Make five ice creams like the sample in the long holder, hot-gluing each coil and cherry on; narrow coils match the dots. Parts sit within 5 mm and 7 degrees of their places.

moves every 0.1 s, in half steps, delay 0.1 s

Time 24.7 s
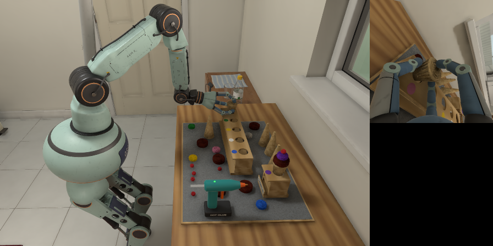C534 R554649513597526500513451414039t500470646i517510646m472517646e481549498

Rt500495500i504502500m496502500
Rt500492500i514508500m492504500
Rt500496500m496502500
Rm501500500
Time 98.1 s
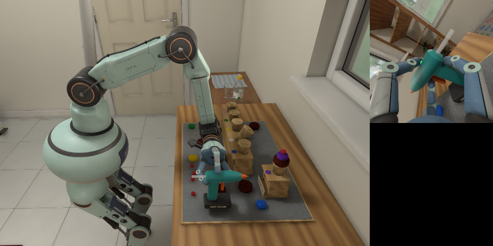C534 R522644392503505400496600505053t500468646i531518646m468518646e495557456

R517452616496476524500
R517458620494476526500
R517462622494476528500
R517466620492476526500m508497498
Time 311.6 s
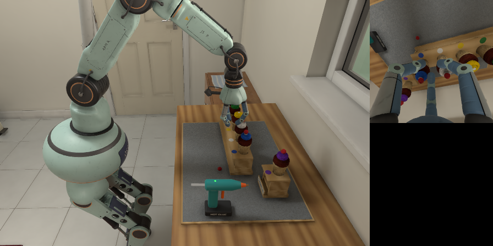C534 R540632446504600500575497567027t500478646i519511646m481510647e467521454

R466604464500570504500
R476610464500566504500
R486608466500558502500
R494582476500542500500
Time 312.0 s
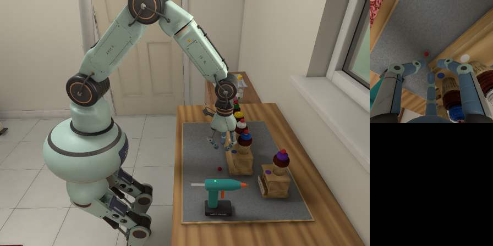C534 R533655438501600500598499519027t500478646i519511646m481510647e475529449

R498550486498524500500
R500522494
R500506498500502500500
hold
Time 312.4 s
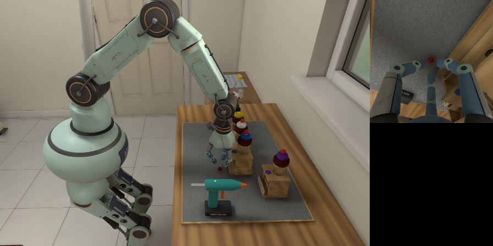C534 R532668434500600500600500498027t500478646i519511646m481510647e481537447

hold
hold
R500508500
R500518500
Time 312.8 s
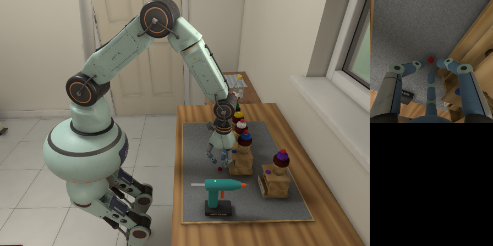C534 R532668434500600500600500498027t500478646i519511646m481510647e481537446

R500532500
R498540498
R498532498
R500518500t500504501i497498501m505498500
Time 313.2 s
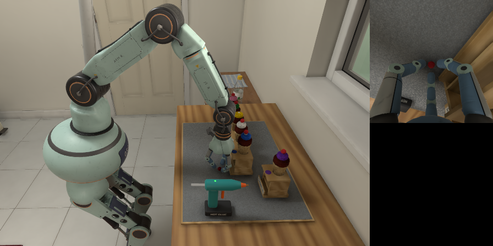C534 R532676434500600500600500498027t500478646i519511646m481510647e485541446

hold
R500502500t500505500i496498500m505497500
Rt500506500i495497500m505497500
Rt500506500i495497500m505497500
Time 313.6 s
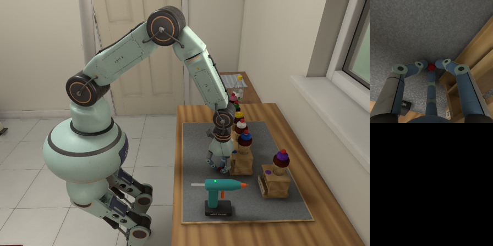C534 R532677434500600500600500498018t500483647i515509647m486508647e486542445

Rt500503500i495497500m505497500
Rt500503498i496497497m504497497
Rt500506496i492495494m508495494
R500500500t500509494i488494492m512493492
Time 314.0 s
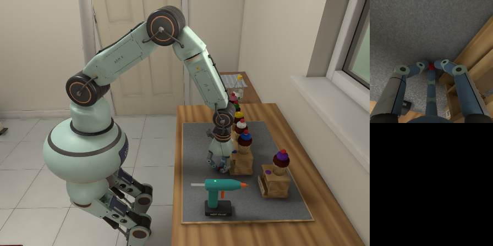C534 R532677434500600500600500498014t500485647i514507647m488507647e486542445

R500488502t500509496i489494494m511494494
R500468506500498498500i490495495
R502432518498496494500
R504402530498496490500
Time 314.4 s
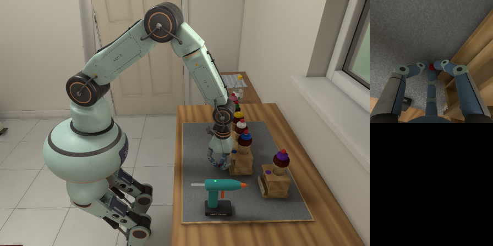C534 R532672435501600500600499499012t500486646i513507646m489507646e484540446

R512390544500498492500
R524392552502502498500
R536394560502504502500
R542400564502506506500
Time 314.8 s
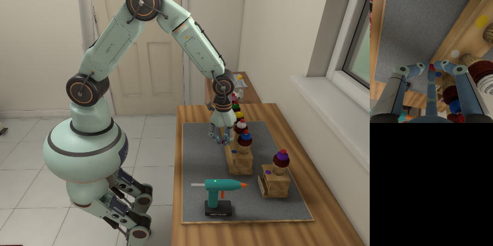C534 R536648445506600500600494499011t500486646i512507646m489507646e472526453

R548408570500508508500
R554420576500506506500
R558446584500500504500
R558472586500496504500
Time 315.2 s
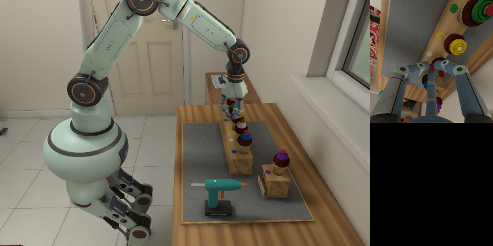C534 R546628461502600499600498495011t500487646i512507646m489507646e469523459

R544498566m509493494
R526514538502496500500
R510510516
R502504504
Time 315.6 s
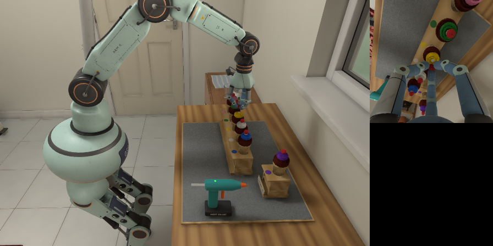C534 R554628474500600500600500498011t500486646i512507646m489507646e476529465

hold
hold
hold
R500506498
R500514498
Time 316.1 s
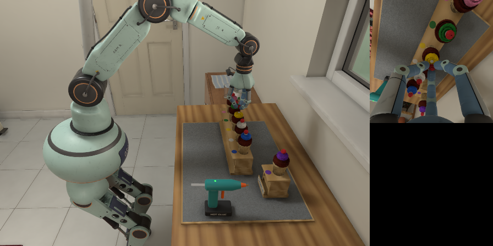C534 R554628474500600500600500498011t500486646i512507646m489506646e476530465

R500522498
R500526498t500506497i493495497m506495497
R500522500t500502499i498498499m502498499
R500512500t500499500i501500500m499501500
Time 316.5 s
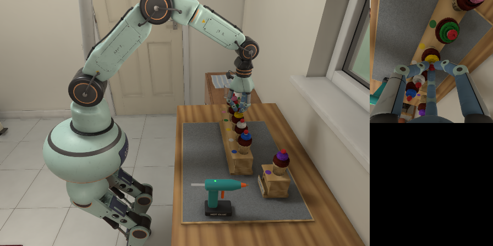C534 R554632474500600500600500498011t500486646i512508646m489506646e477531465

Rt500497500i503502500m497502500
R500502500t500495500i504502500m496502500
Rt500493500i506503500m494504500
Rt500495500i507504500
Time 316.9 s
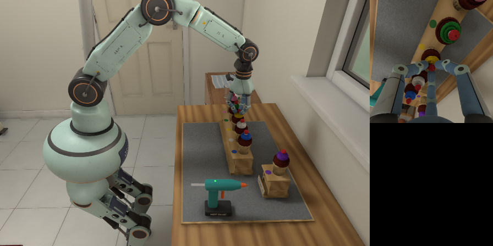C534 R554634474500600500600500498017t500483646i515509646m486508646e478531465

Ri504502500
Ri500500501
hold
hold
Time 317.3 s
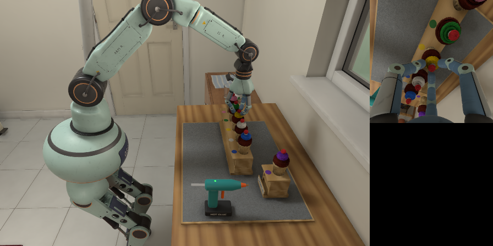C534 R554634474500600500600500498028t500478646i520512646m482511646e478531465

hold
R500488500
R498472500t500494500i505503499m494503500
R488452498t500482500i516509499m484509500
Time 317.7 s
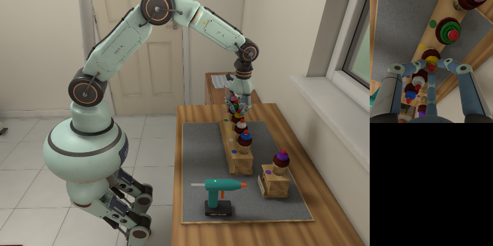C534 R554633474500600500600500498028t500478646i519511647m482511646e477531465

R474436498500500498500t500480500i518510500m482510500
R456434496
R440442494
R432450494
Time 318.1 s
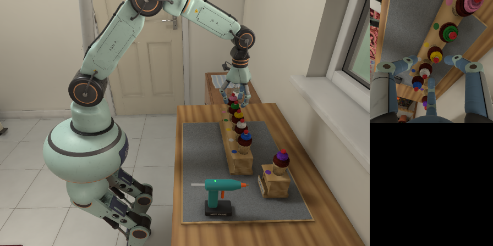C534 R549620473502600500600498498066t500458647i535520647m465520646e469523464

R428456494500500502500
R424462494500500504500
R428466494
R446476496
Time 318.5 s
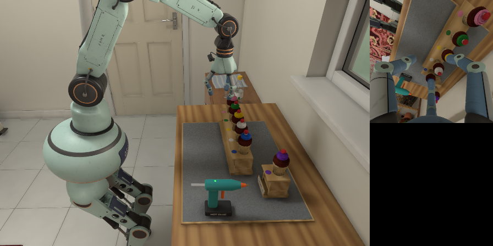C534 R533610472501600500600499498070t500457646i537521647m463522646e454513463

R468486496
R486494498
hold
hold
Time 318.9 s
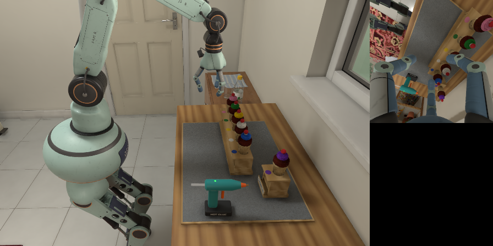C534 R524607471501600500600499498070t500457646i537521647m463522646e445509462

hold
hold
R510492512500506498500t500502500i497499500m502498500
R524488530500516496500t500506499i493496498m507496499
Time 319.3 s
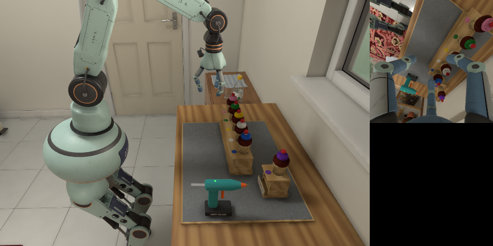C534 R525607471500600500600500497070t500457646i537521647m463522646e446509462

R546500562502536496500t500502500i498499500m502499500
R568518590502554498500i501500500
R576540600502568500500m498501501
R574556600502578500500
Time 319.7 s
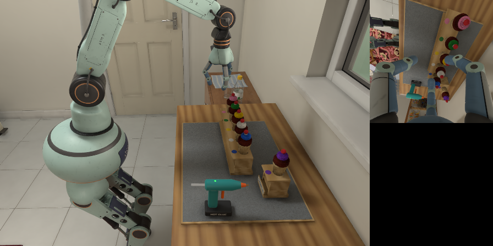C534 R536608486502600500594498466064t500460646i534520646m466520646e454513466

R572568596502580500500
R566578590502576500500
R552588572500564502500
R536594550500546502500
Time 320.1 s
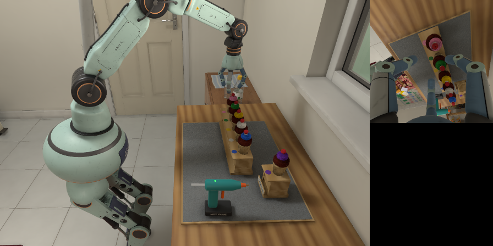C534 R551623506501600500561500420066t500459646i535520646m465520647e472528477

R520588526500526500500
R506574506
R500550500
R498530498
